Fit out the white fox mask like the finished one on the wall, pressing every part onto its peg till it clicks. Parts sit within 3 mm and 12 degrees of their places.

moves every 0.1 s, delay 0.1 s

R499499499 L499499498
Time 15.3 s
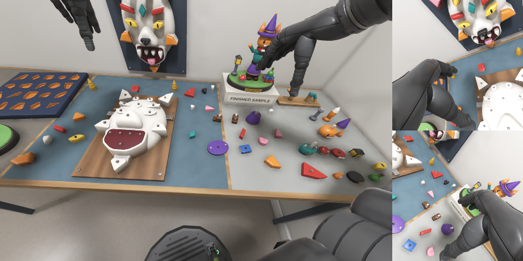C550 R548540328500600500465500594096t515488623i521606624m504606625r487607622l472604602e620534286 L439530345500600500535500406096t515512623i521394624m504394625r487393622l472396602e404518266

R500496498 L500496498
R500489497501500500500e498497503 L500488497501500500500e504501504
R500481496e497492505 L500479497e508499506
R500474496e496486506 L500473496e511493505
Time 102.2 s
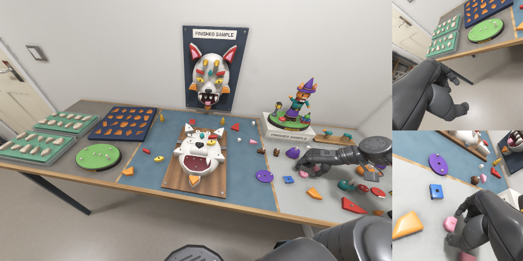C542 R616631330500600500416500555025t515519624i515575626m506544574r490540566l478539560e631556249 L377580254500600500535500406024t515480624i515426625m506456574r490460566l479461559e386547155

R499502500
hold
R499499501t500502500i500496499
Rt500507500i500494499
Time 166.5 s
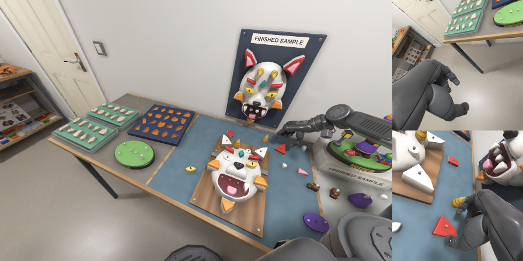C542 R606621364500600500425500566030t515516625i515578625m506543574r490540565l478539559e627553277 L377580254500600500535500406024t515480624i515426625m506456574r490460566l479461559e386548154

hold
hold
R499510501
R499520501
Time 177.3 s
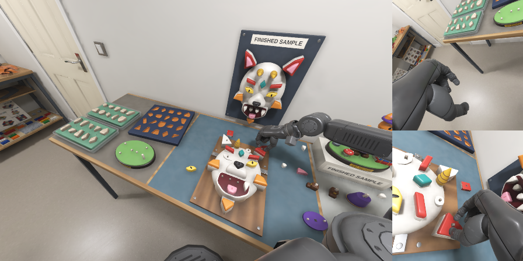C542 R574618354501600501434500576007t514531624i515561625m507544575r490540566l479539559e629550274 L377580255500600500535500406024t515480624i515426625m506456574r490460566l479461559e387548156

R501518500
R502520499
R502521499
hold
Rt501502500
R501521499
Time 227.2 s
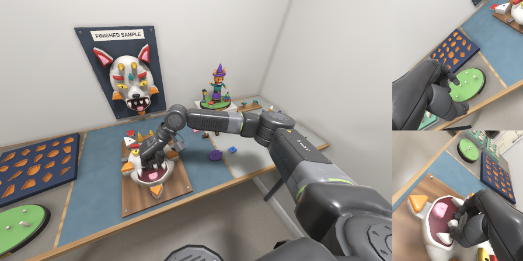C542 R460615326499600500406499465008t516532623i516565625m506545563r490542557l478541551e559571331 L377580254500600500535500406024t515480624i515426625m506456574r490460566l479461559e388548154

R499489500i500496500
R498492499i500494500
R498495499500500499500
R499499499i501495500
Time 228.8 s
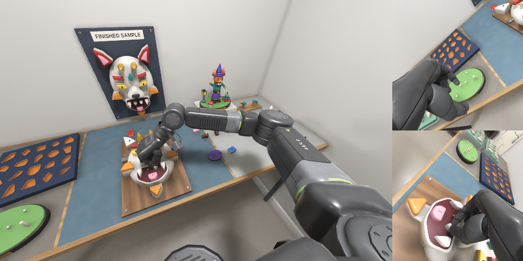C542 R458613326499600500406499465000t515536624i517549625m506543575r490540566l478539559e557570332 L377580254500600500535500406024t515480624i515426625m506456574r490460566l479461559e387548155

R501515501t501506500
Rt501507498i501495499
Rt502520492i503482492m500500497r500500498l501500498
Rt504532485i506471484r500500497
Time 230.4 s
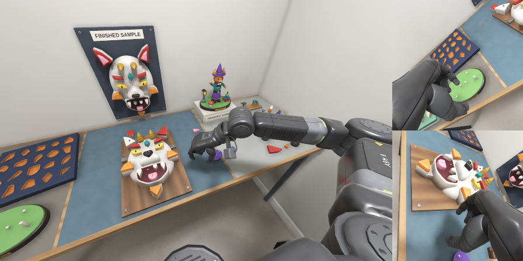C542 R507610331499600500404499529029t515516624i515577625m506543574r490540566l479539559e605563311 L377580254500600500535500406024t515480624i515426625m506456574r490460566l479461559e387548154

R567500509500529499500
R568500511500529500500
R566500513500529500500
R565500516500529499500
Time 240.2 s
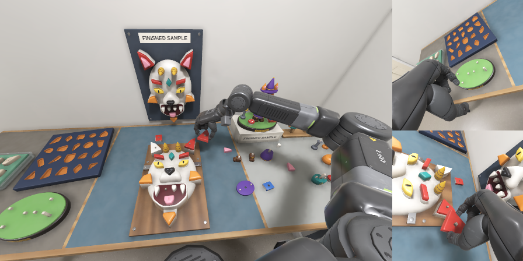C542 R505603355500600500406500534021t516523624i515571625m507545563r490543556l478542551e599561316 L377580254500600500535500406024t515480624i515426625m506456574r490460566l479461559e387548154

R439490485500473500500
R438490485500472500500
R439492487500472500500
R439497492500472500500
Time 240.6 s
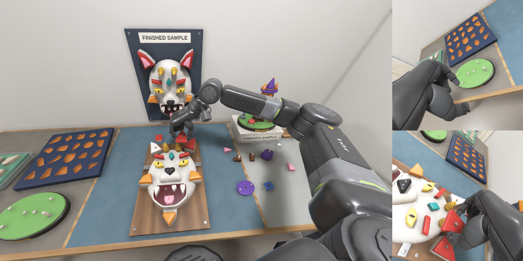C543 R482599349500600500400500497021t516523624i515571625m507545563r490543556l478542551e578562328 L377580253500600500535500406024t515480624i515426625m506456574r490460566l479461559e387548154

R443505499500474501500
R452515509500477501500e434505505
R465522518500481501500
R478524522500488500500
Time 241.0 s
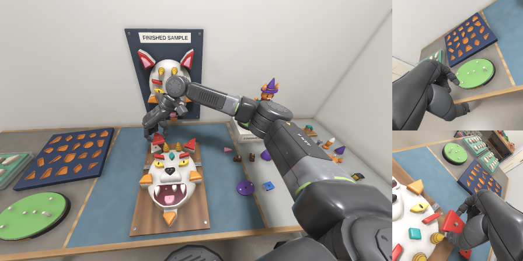C542 R459601348500600500408500462021t516523624i515571625m507545563r490543556l478542551e551564332 L377580254500600500535500406024t515480624i515426625m506456574r490460566l479461559e388548154

R487523520500493500500
R495514512
R499505505
hold
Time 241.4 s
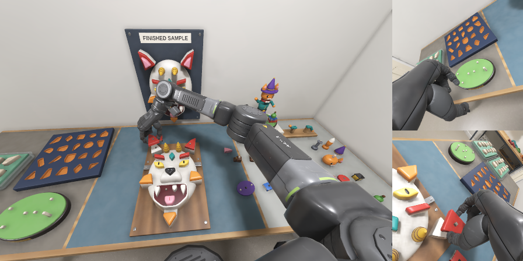C542 R452610355500600499413500450021t516523624i515571625m507545563r490543556l478542551e537566331 L377580254500600500535500406024t515480624i515426625m506456574r490460566l479461559e388548154

hold
hold
hold
hold
R502498500
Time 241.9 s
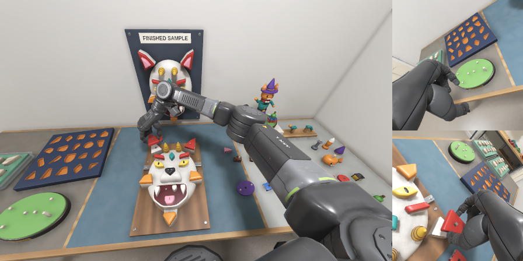C542 R452610355500600500413500451021t516523624i515571625m507545563r490543556l478542551e536566331 L377580254500600500535500406024t515480624i515426625m506456574r490460566l479461559e387548154

R503498500
hold
hold
hold
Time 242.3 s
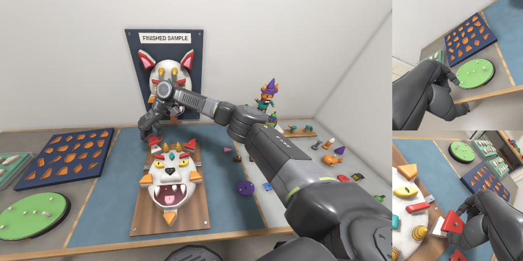C542 R452610355500600500413500451021t516523624i515571625m507545563r490543556l478542551e537566331 L377580254500600500535500406024t515480624i515426625m506456574r490460566l479461559e387548154

R500510500502499501500
R500520500503499501500
R501523500
R501517501
R501510501
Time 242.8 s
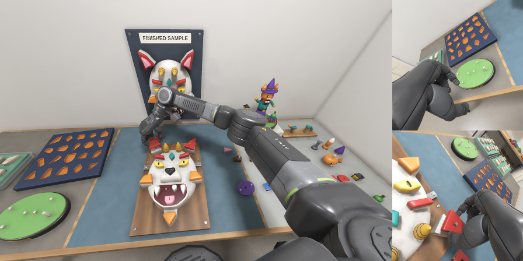C542 R452616356500600502413501450021t516523624i515571625m507545563r490543556l478542551e537570330 L377580254500600500535500406024t515480624i515426625m506456574r490460566l479461559e388548154

R500507500
R501504500
R501504500
R501504500
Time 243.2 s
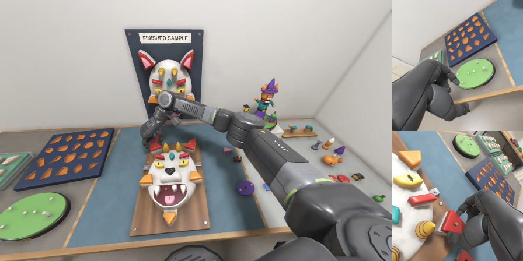C542 R452620356499600502413501450021t516523624i515571625m507545563r490543556l478542551e537572330 L377580254500600500535500406024t515480624i515426625m506456574r490460566l479461559e387548154

R501505500
hold
R501501500
hold
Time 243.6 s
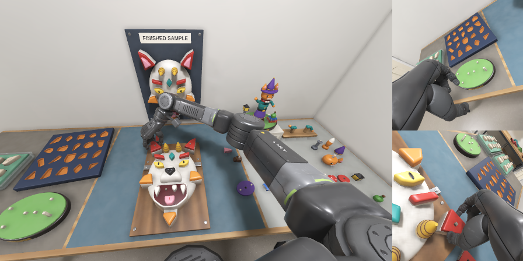C542 R452621356499600502413501450021t516523624i515571625m507545563r490543556l478542551e537572330 L377580254500600500535500406024t515480624i515426625m506456574r490460566l479461559e387548154

hold
R501500500t500507499i500494499
R501499500t499500500i500500501
Rt500499500i500501500
Rt500498500i500501500
Rt500498500i500502500
Rt500497500i500503500
Rt500495500i500505500m500499504r500498504l501498502
Rm500498507l501497503
Rm500498507r500498507l500498505
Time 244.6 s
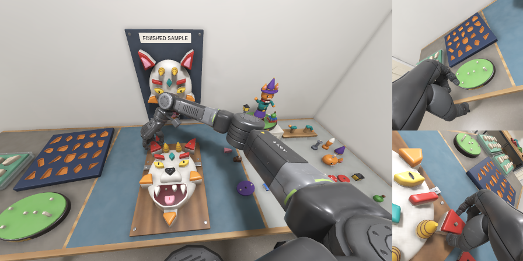C542 R452621356499600502413501450028t515518624i515576626m507545563r490543556l478541551e537572330 L377580254500600500535500406024t515480624i515426625m506456574r490460566l479461559e387548154

Rm500499507r500500504
Rm500500505r500500504l500500503
R501498500
R501496500r499500502l501500502
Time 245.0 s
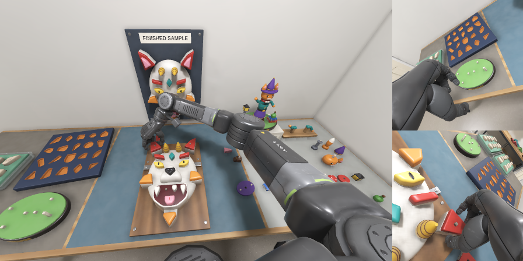C542 R452621356499600502413501450031t515515624i515578625m507543572r490541563l478539556e537572330 L377580254500600500535500406024t515480624i515426625m506456574r490460566l479461559e387548154

R501492500t500503500i500497500m500500501r500499502l501500503
R502490501499500500500t500509500i500491500r500499502
R502489501t500512500i500488500l500500501e498491503
R503492502498500500500t499512500i500488500
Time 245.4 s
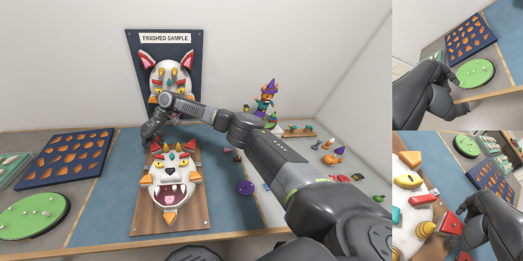C542 R452619356499600502414501450026t515518625i515575626m506543574r490540566l479539559e537571330 L377580254500600500535500406024t515480624i515426625m506456574r490460566l479461559e387548154

Rt500510500i500494500
Rt500504500i500494500
Ri500498500
R501499500500500499500t500503499i501493499m500500499r500500499
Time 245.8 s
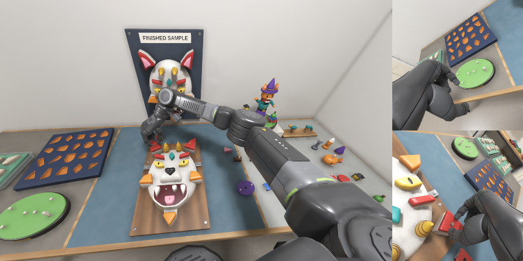C542 R453617356500600500413500450008t515531625i515564626m507543574r490540566l479539560e537569330 L377580254500600500535500406024t515480624i515426625m506456574r490460566l479461559e387548154

Rt500502500i500499500m499500500r499500500
R501500500
Rm500500501r500500501
R501502500
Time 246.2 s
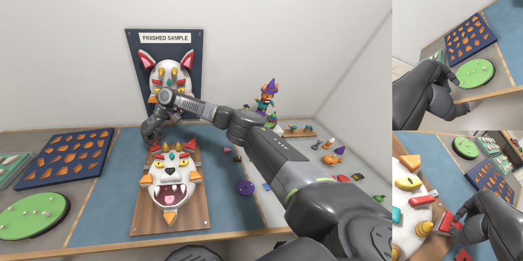C542 R453617356500600500414501450005t515532624i516561626m506543574r490540566l479539559e537569330 L377580254500600500535500406024t515480624i515426625m506456574r490460566l479461559e387548154

R501502500
R501502500
R501502500
R501505500
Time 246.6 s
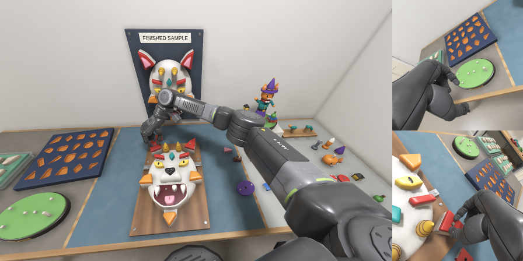C542 R453617356500600500414501450005t515532625i515561626m506543575r490540566l479539559e537570330 L377580254500600500535500406024t515480624i515426625m506456574r490460566l479461559e387548154

R501509501
R502512501i500501500
R503514501
R503517501
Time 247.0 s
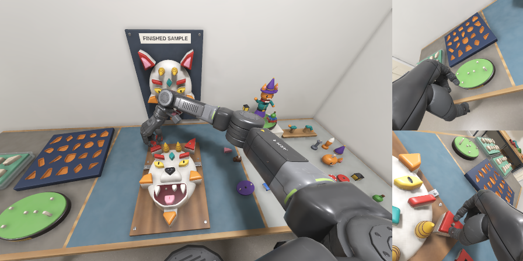C542 R452618356499600500414499450005t515532625i516559625m506543575r490540566l479539559e536570331 L377580254500600500535500406024t515480624i515426625m506456574r490460566l479461559e387548155

R503519502i500503501
R503519502i499504501
R504519502i499505502
Rt500503499i499506502
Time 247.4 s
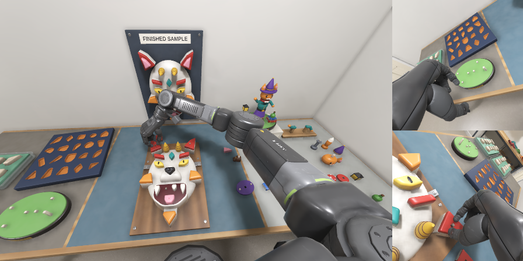C542 R451618357498600500413499450006t515530625i516558624m506543575r490540566l479539559e535571331 L377580254500600500535500406024t515480624i515426625m506456574r490460566l479461559e387548155

hold
Rt500504499i499507503
R505508500500500498500t499498499i498515503
R507488496t499495499i498519502
R510470488500501498500t500494499i499520501
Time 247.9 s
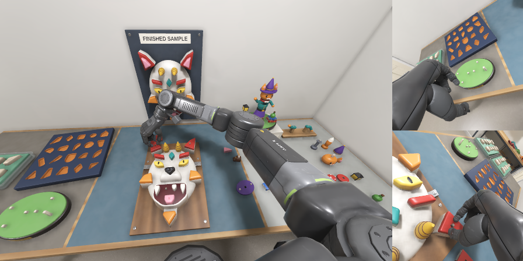C542 R452618357499600500413499450006t515531624i516559625m506543575r490540566l479539559e536571331 L377580254500600500535500406024t515480624i515426625m506456574r490460566l479461559e387548155

R511454480500502500500t500496500i499509500e527480506
R523455475500504500500i500496500e539480505
R538461474500505500500i500492500
R554473478500507500500i501493499
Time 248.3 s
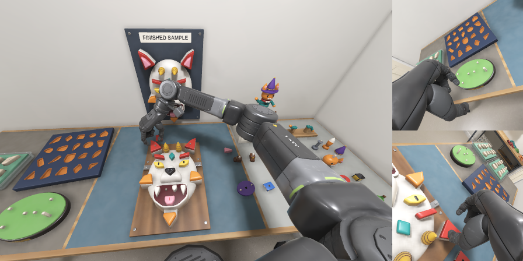C543 R457604349500600500412500452020t515525624i514576626m506543575r490540566l479539559e547565332 L377580254500600500535500406024t515480624i515426625m506456574r490460566l479461559e388548154

R564487486499507500500
R571500493499508500500e570501484
R572505496499507500500e569500478
R572507497499507499500
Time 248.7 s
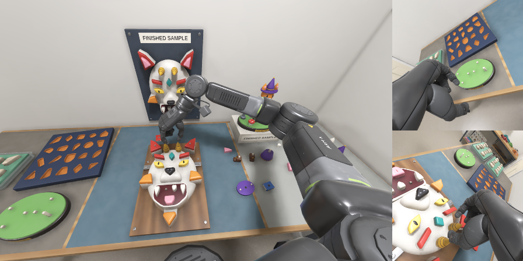C542 R480598343500600501408500461017t515525624i515569625m506543575r490540566l479539559e573563329 L377580254500600500535500406024t515480624i515426625m506456574r490460566l479461559e387548154

R572507497499507499500
R572507497499507500500
R571507497500507500500
R571508497499507500500
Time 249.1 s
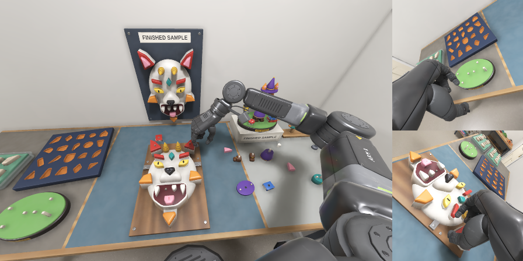C543 R509600341500600501404500470016t515525624i515569625m506543575r490540566l479539559e598563316 L377580253500600500535500406024t515480624i515426625m506456574r490460566l479461559e387548154

R570507497499507499500
R570507498499508499500
R570507498500507499500
R571508498500507500500
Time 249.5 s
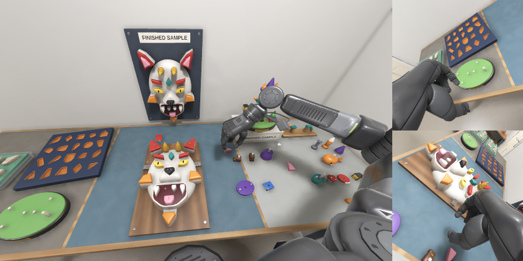C542 R536603340500600500402500480016t515525624i515569625m506543575r490540566l479539559e617559297 L377580253500600500535500406024t515480624i515426625m506456574r490460566l479461559e387548154

R570507497500507500500
R570507497499508500500
R570507497499507499500e512483464
R570508498500507499500e509487467
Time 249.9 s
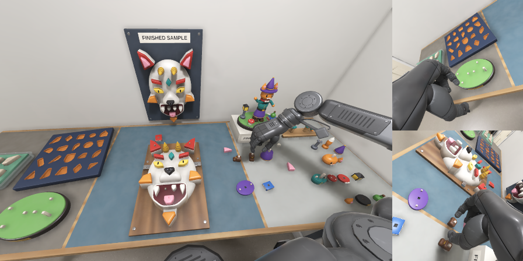C542 R565606339499600501400499491016t515525624i515569625m506543575r490540566l479539559e626550279 L377580254500600500535500406024t515480624i515426625m506456574r490460566l479461559e387548154

R568507498500507499500e506491474
R564511497500506499500
R556516498500505500500
R542523498
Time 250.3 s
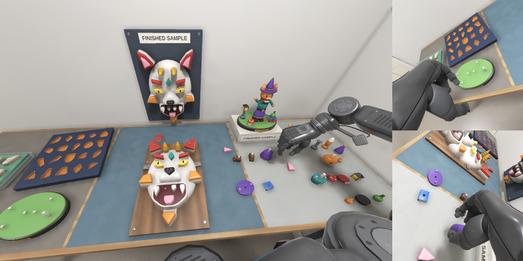C542 R592610337500600501400500500016t515525624i515569625m506543575r490540566l479539559e629546268 L377580254500600500535500406024t515480624i515426625m506456574r490460566l479461559e386548155

R527528500499502499500
R513525500
R505514501
hold
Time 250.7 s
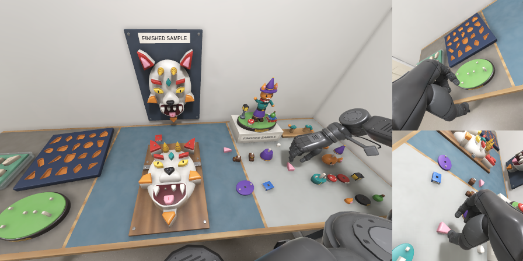C542 R605620337500600500400500503016t515525624i515569625m506543575r490540566l479539559e629547268 L377580254500600500535500406024t515480624i515426625m506456574r490460566l479461559e386548155

hold
hold
hold
hold
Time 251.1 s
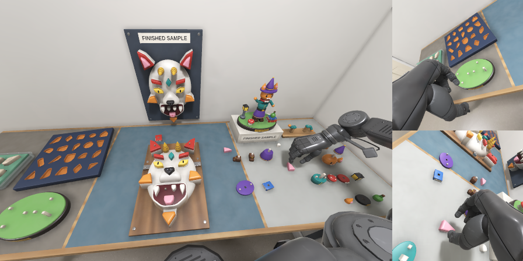C542 R606621337500600500400500503016t515525624i515569625m506543575r490540566l479539559e629547269 L377580254500600500535500406024t515480624i515426625m506456574r490460566l479461559e386548155

R498499501
R497499501
hold
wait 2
R499510501
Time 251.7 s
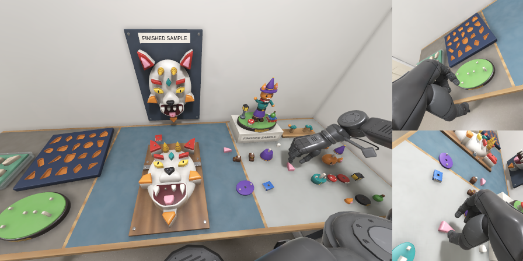C542 R605621337500600500400500503016t515525624i515569625m506543575r490540566l479539559e629547268 L377580254500600500535500406024t515480624i515426625m506456574r490460566l479461559e386548155

R499520501500499500500
R499524501
R500521501
R500516500
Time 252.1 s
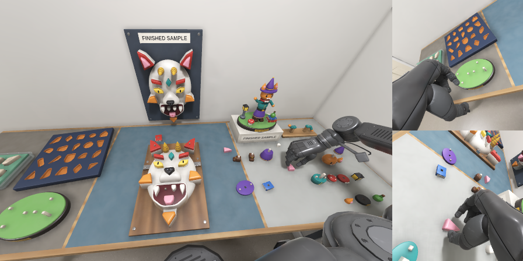C542 R605628337500600500400500503016t515525624i515569625m506543575r490540566l479539559e628548271 L377580254500600500535500406024t515480624i515426625m506456574r490460566l479461559e386548155

R499511500
hold
R499501501
hold
